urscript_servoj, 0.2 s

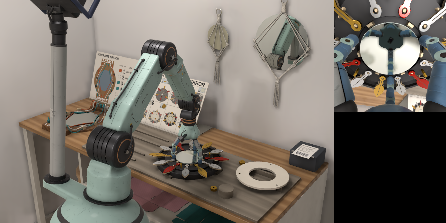R joints -8 37 99 -3 37 -65, 489 69 51, -1 -1 -100, 25 97 -2, 125, tips 0 -72 147, 59 33 148, -62 36 147. Torso joints 259. Base. Camera -857 -932 950, 71 59 -38, 64 -77 -2
servoj([-0.1391, 0.6400, 1.7249, -0.0550, 0.6391, -1.1322])
rq_move(30)
set_thumb([0.000, -0.072, 0.147])
set_index([0.059, 0.033, 0.148])
set_middle([-0.062, 0.036, 0.147])
set_torso([0.259])
set_base([0.000, 0.000, 0.0000])

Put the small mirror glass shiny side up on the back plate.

servoj([-0.1431, 0.6360, 1.7278, -0.0590, 0.6413, -1.1239])
rq_move(22)
set_thumb([0.000, -0.065, 0.147])
set_index([0.066, 0.039, 0.146])
set_middle([-0.057, 0.033, 0.147])
set_base([0.000, 0.000, 0.0002])
